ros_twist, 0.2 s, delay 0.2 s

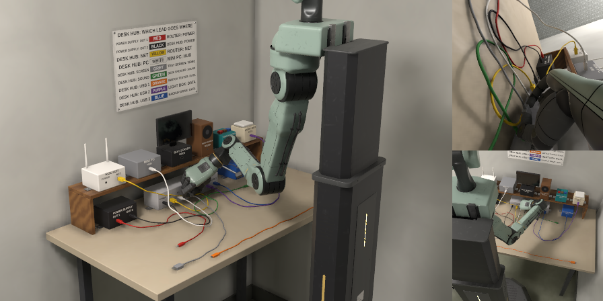R 630 -157 808, 56 -1 -83, 12 99 7, 5, tips 23 39 129, 25 72 131, 8 54 76, -13 52 67. Base. Camera -857 1599 1760, 57 -76 -32, -80 -60 0

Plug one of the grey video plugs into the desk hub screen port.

twist: {linear: {x: 0.005, y: 0.000, z: 0.001}, angular: {x: -0.03, y: 0.01, z: 0.03}}
gripper: {position: 0.000}
thumb: {thumb_x: 0.000, thumb_y: 0.000, thumb_z: 0.000}
index: {index_x: 0.000, index_y: 0.000, index_z: 0.000}
middle: {middle_x: 0.000, middle_y: 0.000, middle_z: 0.000}
ring: {ring_x: 0.000, ring_y: 0.000, ring_z: 0.000}
cmd_vel: {linear: {x: 0.000, y: 0.000}, angular: {z: 0.00}}
